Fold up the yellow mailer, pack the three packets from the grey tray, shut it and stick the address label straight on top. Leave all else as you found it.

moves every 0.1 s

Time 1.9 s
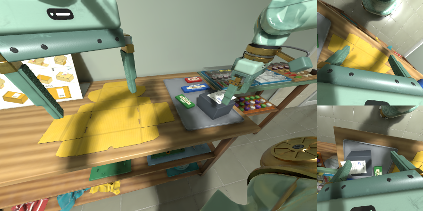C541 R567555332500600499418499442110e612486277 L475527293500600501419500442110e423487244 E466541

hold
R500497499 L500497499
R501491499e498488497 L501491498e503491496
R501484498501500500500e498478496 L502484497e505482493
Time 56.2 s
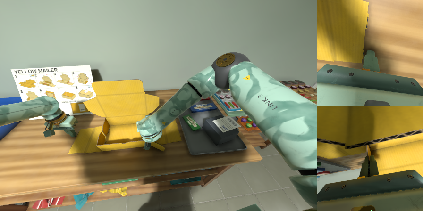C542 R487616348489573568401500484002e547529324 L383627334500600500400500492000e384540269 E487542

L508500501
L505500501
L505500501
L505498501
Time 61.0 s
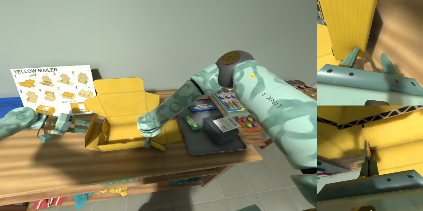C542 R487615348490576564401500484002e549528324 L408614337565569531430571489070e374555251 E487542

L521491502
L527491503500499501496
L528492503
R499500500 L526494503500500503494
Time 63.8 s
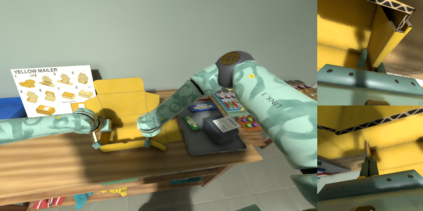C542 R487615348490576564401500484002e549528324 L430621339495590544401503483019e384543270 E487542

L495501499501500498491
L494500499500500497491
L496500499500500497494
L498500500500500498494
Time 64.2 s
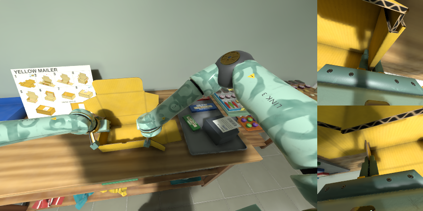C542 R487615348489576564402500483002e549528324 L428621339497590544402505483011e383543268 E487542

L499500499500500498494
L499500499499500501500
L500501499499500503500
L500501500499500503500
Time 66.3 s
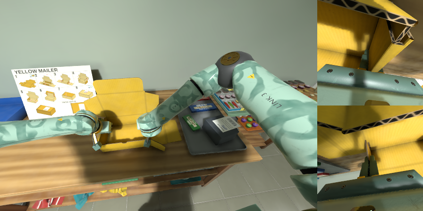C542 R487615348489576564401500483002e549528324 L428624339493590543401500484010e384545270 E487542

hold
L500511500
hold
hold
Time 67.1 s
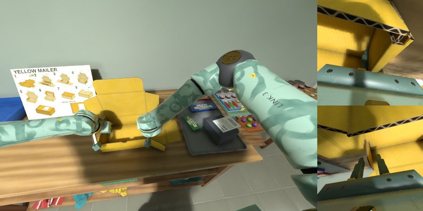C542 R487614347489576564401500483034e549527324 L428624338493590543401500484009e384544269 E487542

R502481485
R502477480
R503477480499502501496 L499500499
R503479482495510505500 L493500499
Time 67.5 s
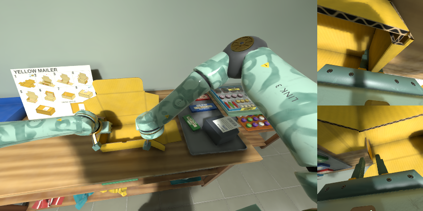C542 R489605340489577563401498485030e550520322 L428624338493590543401500484009e384544269 E487542

R503481483490519510495 L487500498
R503483482488523512500 L483500498
R502485481488524512496 L483500497e492497491
R502490480488523512500 L489502498
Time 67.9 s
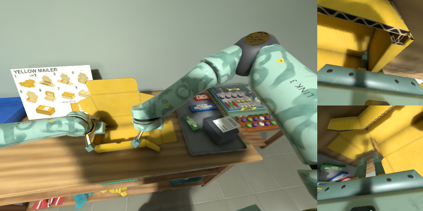C542 R490598332495585552404482519021e555518323 L421624337493590543401500484009e381543266 E487542

R501495479488523512496 L496503500
R501501478488524513500 L499503501
R500506477488524513495
R500509477487523512500
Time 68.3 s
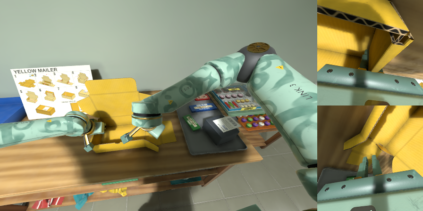C542 R490599323494593538421473555012e559524324 L421624337493590543401500484009e381543265 E487542

R499509476487523512497
R499509476488523512500
R500509475488523512500
R500509476488524512500
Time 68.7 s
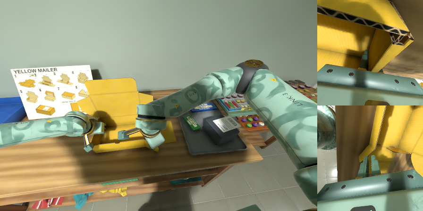C542 R490602312488597523449474582009e563534325 L420624337493590543401500484009e381543265 E487542

R500509476488524513491
R499510476488523513500
R500509478489521511500
R500506486493514507500
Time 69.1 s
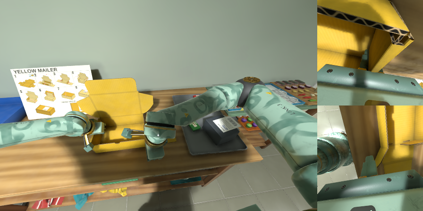C542 R490606303478597513482483597000e569546325 L420624337493590543401500484009e381543265 E487542

hold
hold
hold
hold
R499519501500500500500
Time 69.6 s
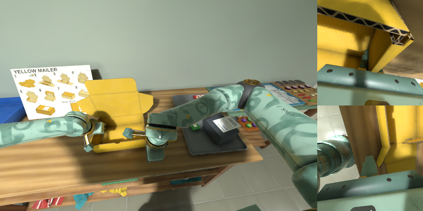C542 R490607303477596512484484597000e570548325 L420624337493590543401500484009e381543265 E487542

R498538502
R497548502
R499544504500500500510
R510526512500500500509
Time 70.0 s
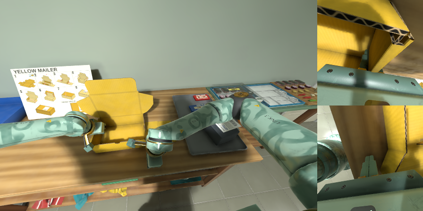C542 R490625304477597512484484597008e569559323 L421624337493590543401500484009e381543265 E487542

R520507522500500500525
R519496529
R510494533500500500531
R492495529
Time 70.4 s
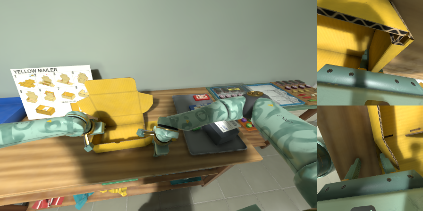C542 R495624317477597512484484597056e578557322 L420624337493590543401500483009e381543265 E487542

R476495523501500500506
R466496514
R463497508500500501493
R467498502
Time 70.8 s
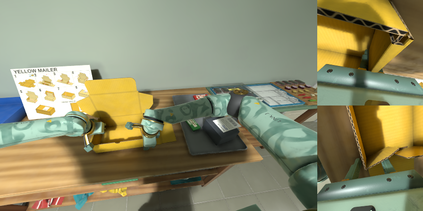C542 R482623322477597512484484597053e567557323 L420624337493590543401500484009e381543265 E487542

R472499498500500500493
R474499497
R476500495501500500463
R486501491 L501503500
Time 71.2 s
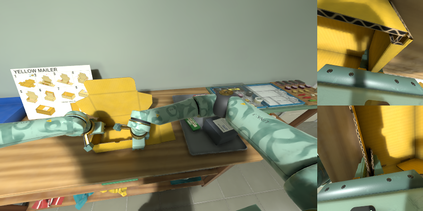C542 R473623320478597511484485597018e556557323 L420624337492590543402499483009e381543265 E487542

R495501491
R497501493501500502497
hold
L503504499500498499500
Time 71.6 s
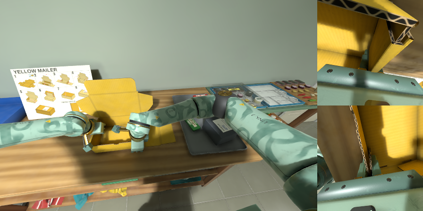C542 R472623317478597511485486598010e555558323 L420623337493590543401499485009e380543265 E487542

R497500501502499501536
R496499506
R500499511502500500522
R510498510
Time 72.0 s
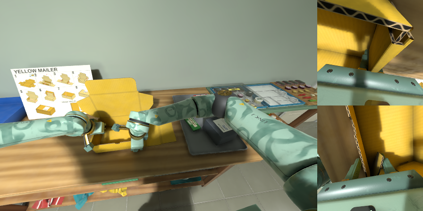C542 R472623320477597512484484597053e555557323 L421624337493590543401500484009e381543265 E487542

R520499506500500500507
R525500504
R525497503
R521479501
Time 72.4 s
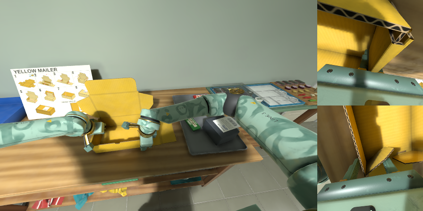C542 R481622321477597512484484597060e564556323 L420624337493590543401500484009e381543265 E487542

R518461500500499500497e521479502
R520456502501494499500
R525462507501487498489
R528478513501479496500
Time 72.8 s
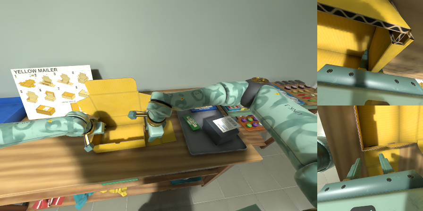C542 R491605324477597511472483594049e574547324 L420624337493590543401500484009e381543266 E487542

R529492518501473495492
R528501520501471494500
R528503520501471494492
R528504520502471494500
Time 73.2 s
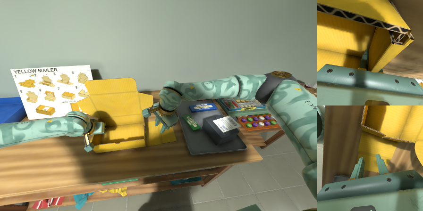C542 R501606331481598505439484578033e583541323 L421624337493590543401500484009e381543266 E487542

R529504520502470495492
R528505520502470495500
R527506520502470494491
R525508520502471494500
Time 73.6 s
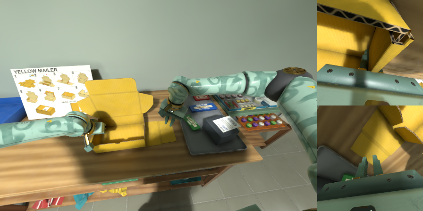C542 R514608341488599500409489539016e588537321 L421624337493590543401500484009e381543265 E487542

R523512520502471494493
R520517520502470495500
R516521520502470495492
R515524519502471494500
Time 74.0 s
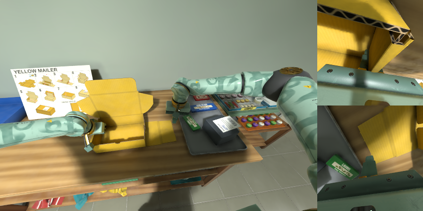C542 R522616349495600499400495498000e587537321 L421624337493590543401500484009e381543266 E487542

R514523518502473494500
R509514511501482496500
R503505504
hold
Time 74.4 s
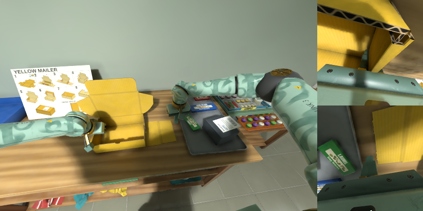C542 R525621353500600500403500477000e584539322 L421624337493590543401500484009e381543265 E487542

hold
R500500500
hold
R500505501
R499515502500499500500
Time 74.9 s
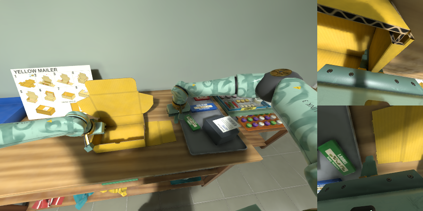C542 R525622354500600500403500477000e584539322 L421624337493590543401500484009e381543266 E487542

R499518502
R499513501
R500507500
R500505500
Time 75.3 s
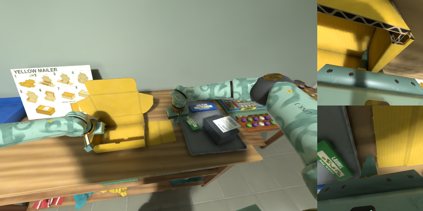C542 R524627354500600500403500476000e583543323 L421624337493590543401500484009e381543266 E487542

R500504500
hold
hold
R497502500
R494501499
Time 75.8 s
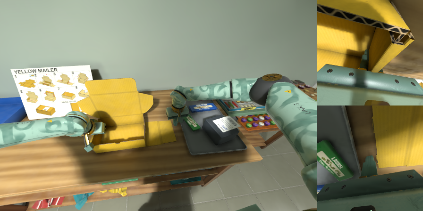C542 R524627354500600500403500476000e582543323 L420624337493590543401500484009e381543266 E487542

R491500499
R491500499
R494500499
R495500499
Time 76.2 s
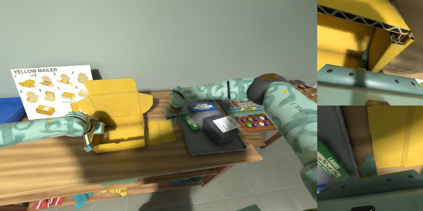C542 R522627354501600500403501477000e580543323 L420624337492590543401499483009e381543265 E487542

R495499499
R496497499
hold
hold
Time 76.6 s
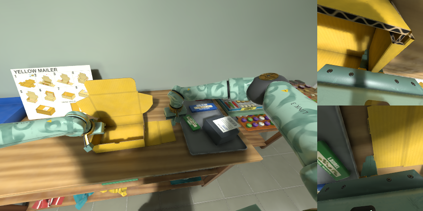C542 R521627354501600500403501477000e580542323 L420624337492590543401499483009e381543265 E487542

hold
R497498499500499501500
R496496499500497501500
R496493500500496501500
R496491500501495502500
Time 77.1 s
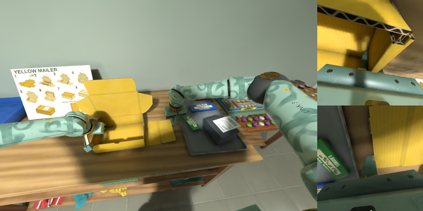C542 R521625354501600500404501473000e580542323 L420624337492590542401499483009e381543265 E487542

R497492500507495503500
R497494500514495505500
R497495500518494506500
R497496500519494507500
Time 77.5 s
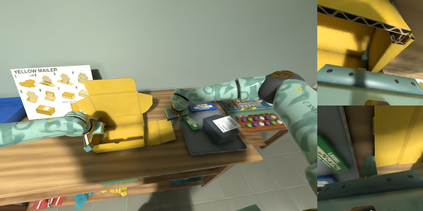C542 R521623354494598520406501467000e586540322 L420624337492590542401499483009e381543265 E487542

R497496500518495508500
R496496500517497508500
R496495499513502507500
R496495498508506506500
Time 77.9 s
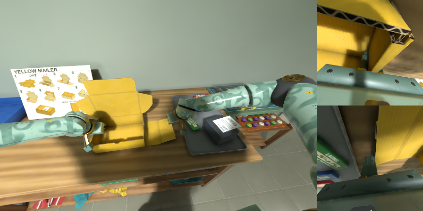C542 R520622354485591540406499467000e593541319 L420624337492590542401499484009e381543265 E487542

R496496498505507506500
R496496499505507506500
R496495499503508506500
R496494498500508507500
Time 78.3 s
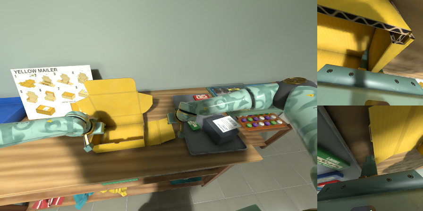C542 R520620354484587546403493478000e594543318 L420624337492590542401499483009e381543265 E487542

R496493498499508507500
R496494498498507507500
R496498498495502510500
R496503498491497513500
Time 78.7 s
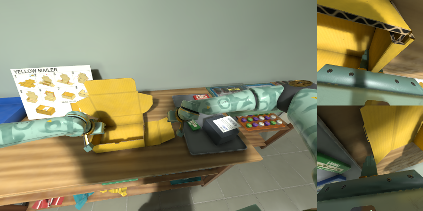C542 R519619353477587543403481486000e597544317 L420624337492590542401499484009e381543265 E487542

R497505497489495515500
R496503497489495515500
R490497497490495514500
R483489497491496512500
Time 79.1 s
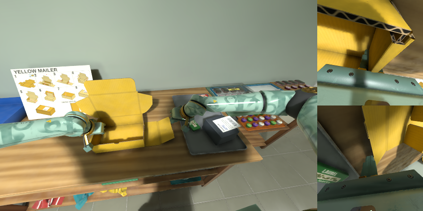C542 R517619352458586527409460485000e604547312 L420624337492590542401499484009e381543265 E487542

R479486496492496511500
R478488497493497510500 L503503501
R480492498495497509500
R482497498495497508500
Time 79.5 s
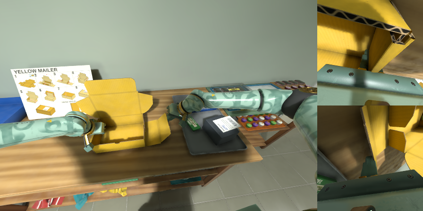C542 R510614351447583518415449485000e603548313 L420624337492590542401499483009e381543265 E487542

R486508498495497506500
R488518498496497505500
R490521497497498504500
R493518498498499503500
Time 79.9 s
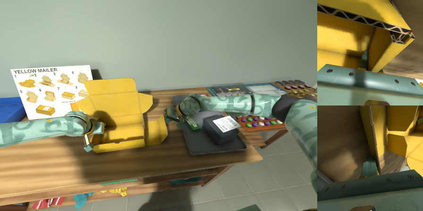C542 R505621350440579511420442486000e600553314 L420624337492590542401499483009e381543265 E487542

R494504499499500504500
R493492499499500506514
R492487499499500507500
R491488498499500508528
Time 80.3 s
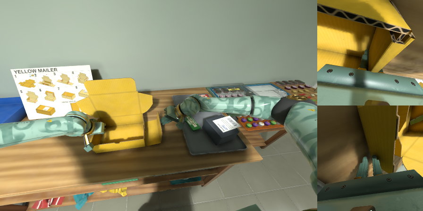C542 R502618350434575510425435487028e600555313 L420624337492590542401499483009e381543266 E487542

R492491498499500508500
R492493499499500507521
R491493499
R487492498500500501508
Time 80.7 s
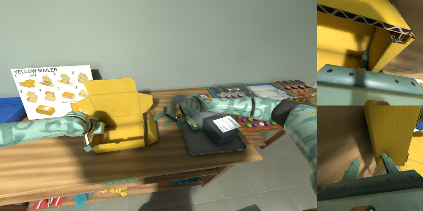C542 R499615349428569509430429488070e601556313 L420624337492590542401499483009e381543266 E487542

R479491497
R473491496500500500496
R472492496500500499500
R474494496501500497494
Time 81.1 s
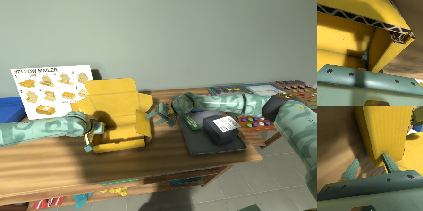C542 R490611348428569509430429488066e595555316 L420624337492590542401499483009e381543266 E487542

R475496496501500492500
R475497496502500486494
R476497496503500482500
R478498497503500482500
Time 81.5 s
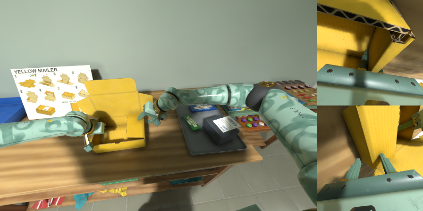C542 R479609346443582512418445486054e581549322 L420624337492590542401500483009e381543266 E487542

R486499498502500488500
hold
hold
hold
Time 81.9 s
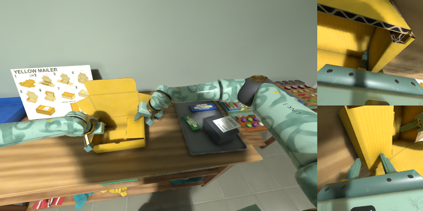C542 R476609345449585513414451485054e573545324 L420624337493590542401500483009e381543266 E487542

hold
R500501500500500499503
R498503500500500495500
R495506499501500490496
R494508499504501489500
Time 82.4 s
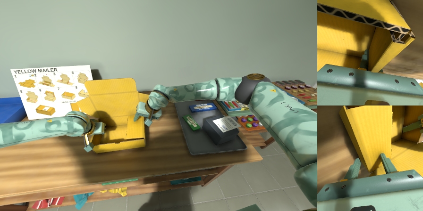C542 R475610345455588513411457485054e569543325 L420624337493590542401500483009e381543266 E487542

R497510499505502490500
R498511499506502492500
R499513500506502493500
R500514500506502492500
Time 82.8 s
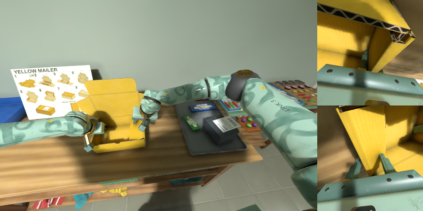C542 R474614345466592522406469484054e562541326 L420624337493590542401500483009e381543266 E487542

R500513500507501492493
R501512500508501491500
R503512500509502491485
R503511500509502490500
